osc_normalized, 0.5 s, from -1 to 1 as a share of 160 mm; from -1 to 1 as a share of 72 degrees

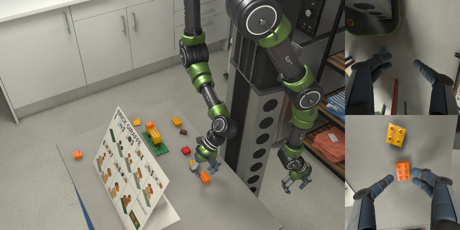R 156 166 849, 0 0 -100, -100 -8 0, 38, tips 0 -28 145, 12 28 146, -12 28 146. L -239 263 683, -2 0 -100, -99 13 2, 46, tips 0 32 145, 12 -31 147, -12 -31 147. Base. Camera 551 972 1985, -23 -70 -68, -95 33 -2

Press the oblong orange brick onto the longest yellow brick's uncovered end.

[-0.003, -0.008, -0.126, -0.002, -0.001, 0.007, 0.56, 0.000, 0.033, -0.001, 0.000, -0.044, -0.003, 0.000, -0.047, 0.001, 0.000, 0.000, 0.000, 0.000, 0.000, 0.000, 0.27, 0.000, 0.000, 0.000, 0.000, 0.000, 0.000, 0.000, 0.000, 0.000, 0.000, 0.000, 0.000]
